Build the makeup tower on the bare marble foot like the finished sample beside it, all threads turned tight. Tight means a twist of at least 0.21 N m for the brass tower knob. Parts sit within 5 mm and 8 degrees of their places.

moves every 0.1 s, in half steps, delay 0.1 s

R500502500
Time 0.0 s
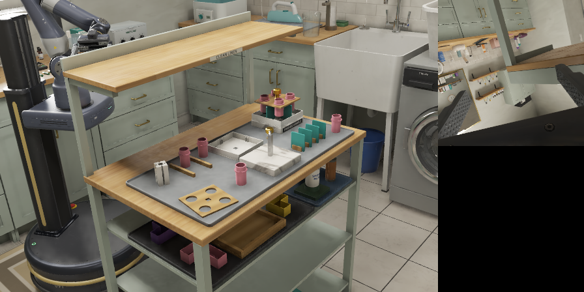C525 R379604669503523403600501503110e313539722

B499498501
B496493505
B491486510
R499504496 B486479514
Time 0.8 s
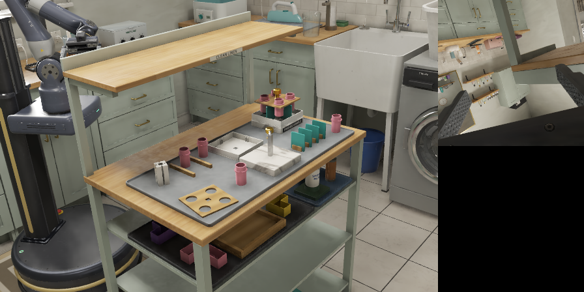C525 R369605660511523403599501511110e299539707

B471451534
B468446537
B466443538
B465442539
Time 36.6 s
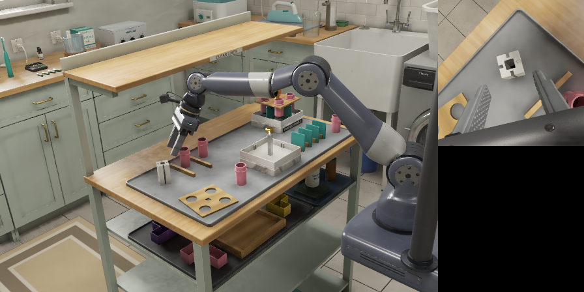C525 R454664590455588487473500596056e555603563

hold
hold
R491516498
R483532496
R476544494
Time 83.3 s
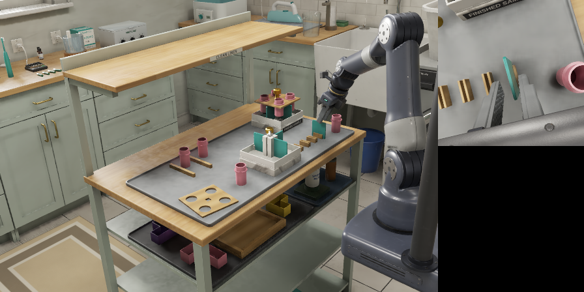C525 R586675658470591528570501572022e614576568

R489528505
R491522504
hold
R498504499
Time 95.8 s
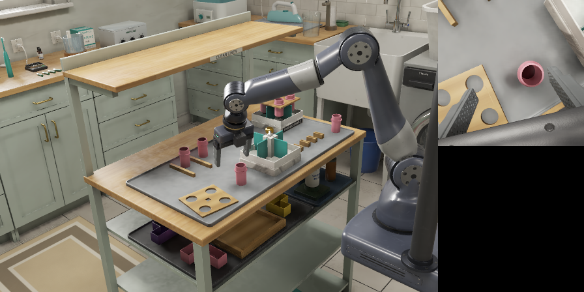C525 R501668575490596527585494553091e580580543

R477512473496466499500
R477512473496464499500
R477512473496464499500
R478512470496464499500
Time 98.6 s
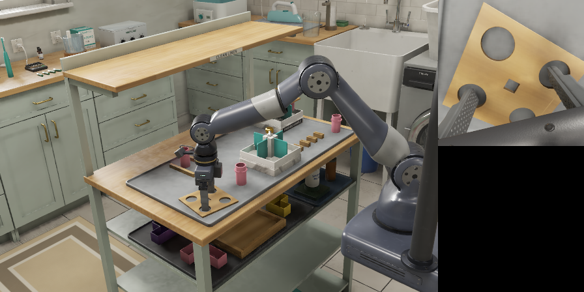C525 R483690556500600500516500599087e555597544

hold
hold
hold
hold
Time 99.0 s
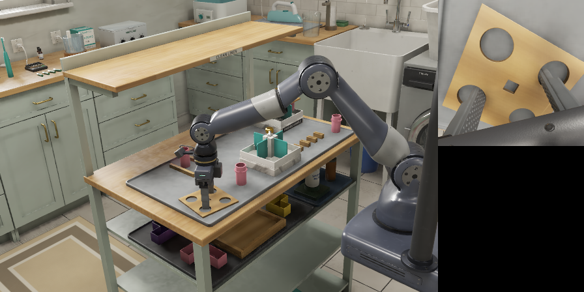C525 R483690556500600500516500599070e555597544

hold
hold
R500482498
R500460502
R511442512
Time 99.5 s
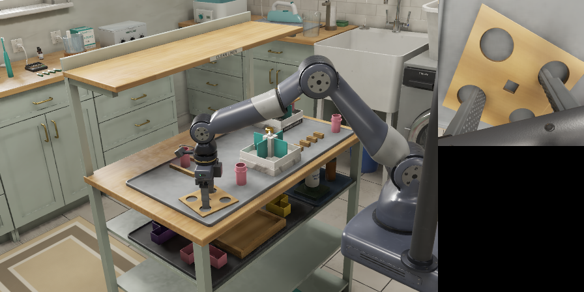C525 R483687556500600500516500599070e557596544

R525434525500498498500
R536428538500496498500
R545428549500494500500
R553436555500494500500
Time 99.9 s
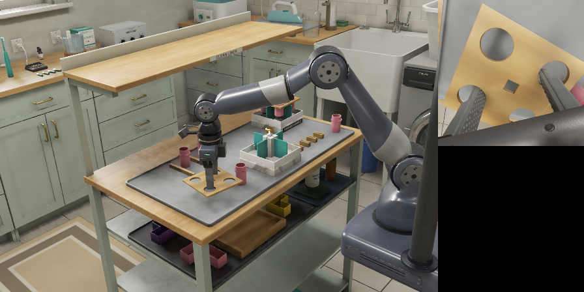C525 R490672563500600500514500599070e567588547

R561444561502494500500
R566458568502494500500
R567474570500494498500
R570484573500494498500
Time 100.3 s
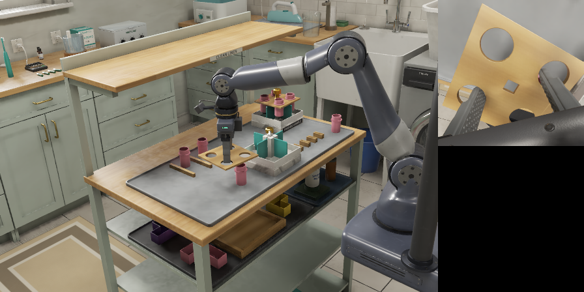C525 R503661577500600500510500600070e579581550

R572488575502492500500
R572488575502492500500
R570490575501494498500
R570490573500494498500
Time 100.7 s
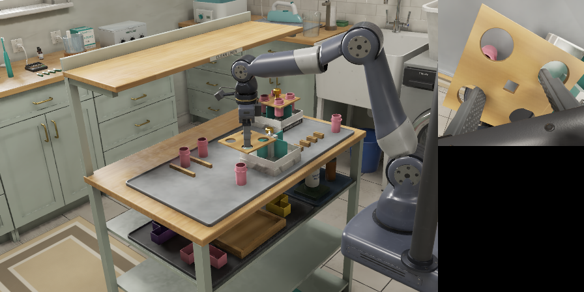C525 R519658594500600500504500600070e588578554

R569490571500492500500
R559492562502494500500
R547498548502496500500
R525510527
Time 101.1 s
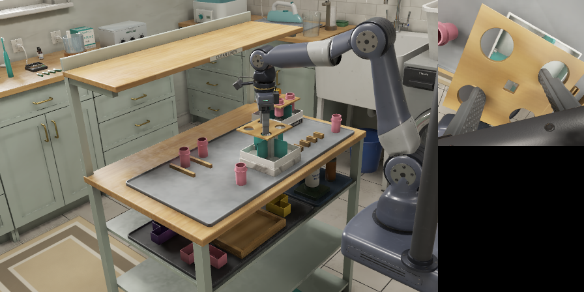C525 R533656609500600500499500600070e594576557

R511518512
R500516502
hold
hold
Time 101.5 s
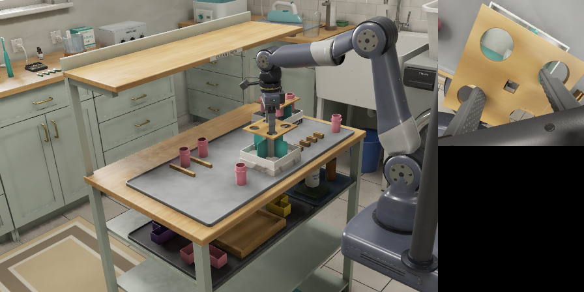C525 R536659612500600500499500600070e594576558

hold
R499504496
R499506496
R500510498
R498512499
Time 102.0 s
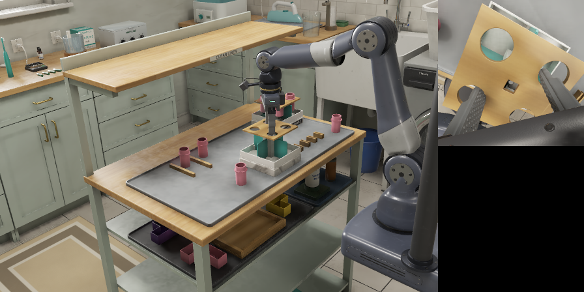C525 R536660612500600500499500600070e594576558

R498512499
R500512498
R500512498
R500512498
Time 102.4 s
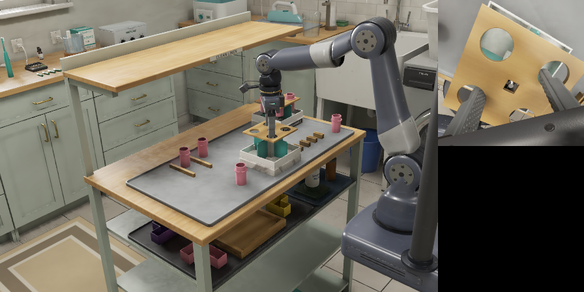C525 R536662612500600500499500600070e594577558

R499512496
R499512496
R498512499
R498512499
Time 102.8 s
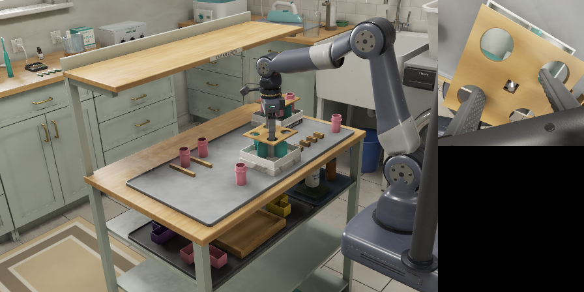C525 R536664612500600500499500600070e593577559

R500510498
hold
R499500496
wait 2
R500502498
hold
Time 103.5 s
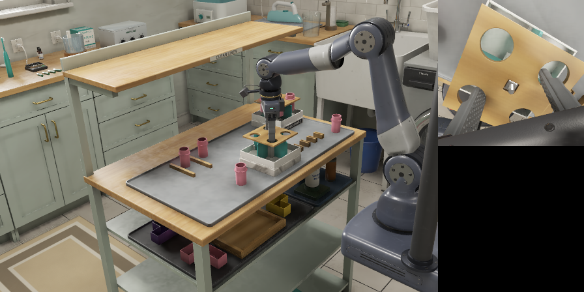C525 R536665612500600500499500600070e593577559

hold
R500502498500500500518
hold
hold
hold
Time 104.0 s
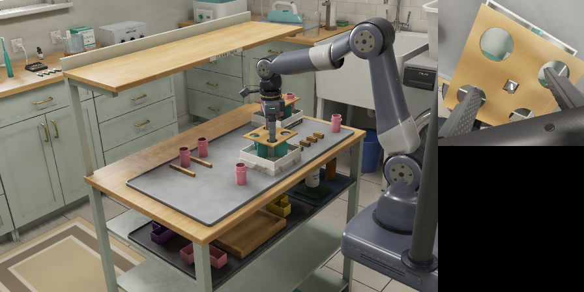C525 R536665612500600500499500600088e593577559

hold
hold
R498482499
R498464499
R499458504500506500500
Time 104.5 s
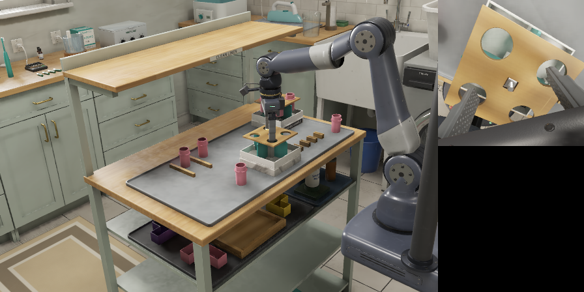C525 R536661612500600500499500600088e594576558

R501468512500516500500
R503484520500526502500
R502500524501532504500
R502506526499534504500
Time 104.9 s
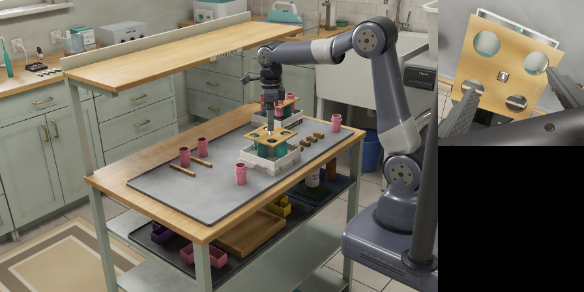C525 R536657617498600500516500599088e595577559

R502506526499536504500
R502506524501536504500
R502506524501536504500
R502506526501534504500
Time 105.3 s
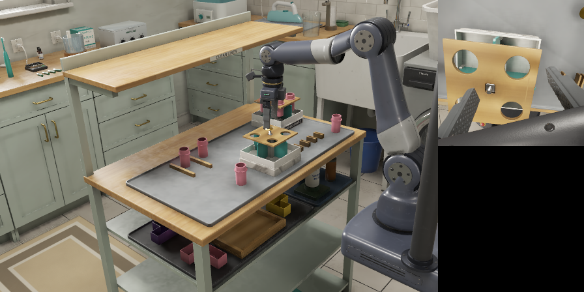C525 R537657623495600501543501590088e594577562

R502506526501534504500
R502506526499536504500
R502506526499536504500
R501506529501534504500
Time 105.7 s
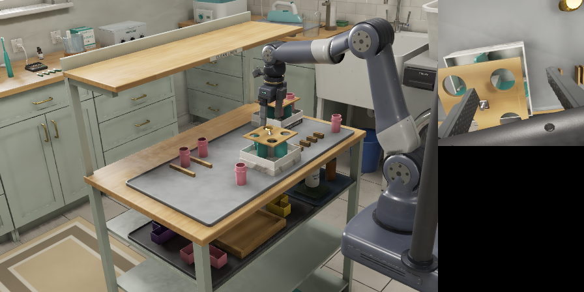C525 R538658629492600502565503576088e594578565

R503506528501534504460
R502508526501536504500
R502508526501536504500
R503510528501534504500
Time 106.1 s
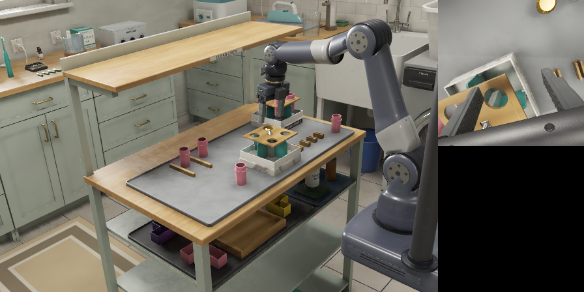C525 R538660636490599505583505556067e593580567

R503512528499534504500
R502514526499534504500
R504514526501536504500
R504512526501536504500
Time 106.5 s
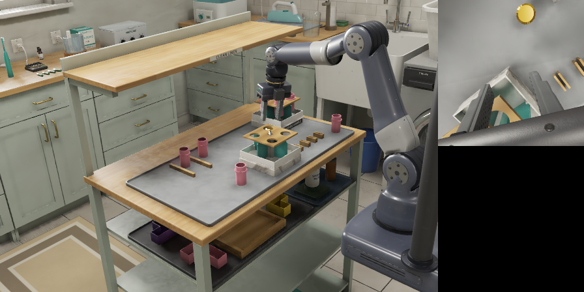C525 R539662642489599508594508532048e593581571

R502514526501536504500
R503516528501534504500
R505516528501534504500
R504514526501536506500
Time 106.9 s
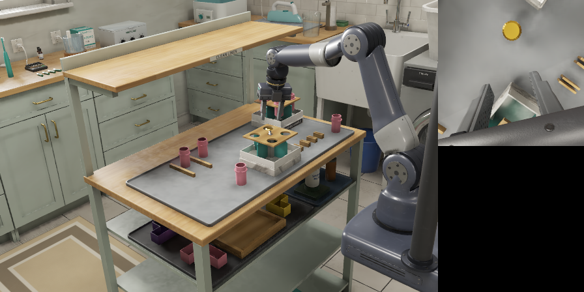C525 R540665649488599511599511506048e592583574

R502514526501536506500
R502514526499534504500
R505516528499536504500
R504516526501536504500
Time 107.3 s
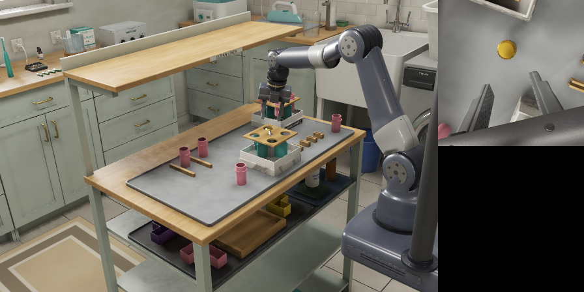C525 R541668655488598514597515479048e591585578

R504514526501534504500
R503512520500528502500
R502510516500520502500
R500504506500510502500
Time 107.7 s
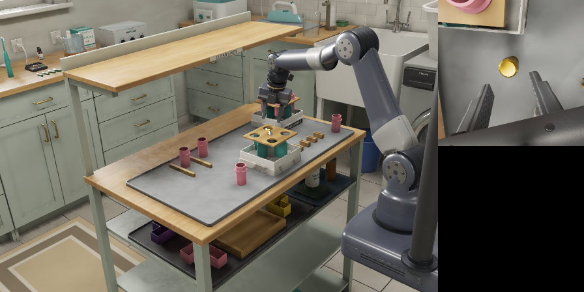C525 R542671660489598517590517459048e590587581

R500502500
hold
hold
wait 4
R498512499495500497500
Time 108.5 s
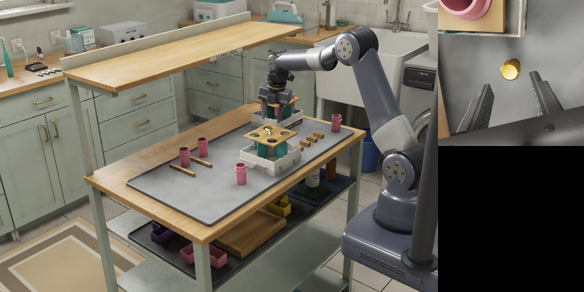C525 R542671661489598517589517458048e590587581

R496524501490500492500
R495536505485500489500
R493542506483500488500
R495540505483500488500
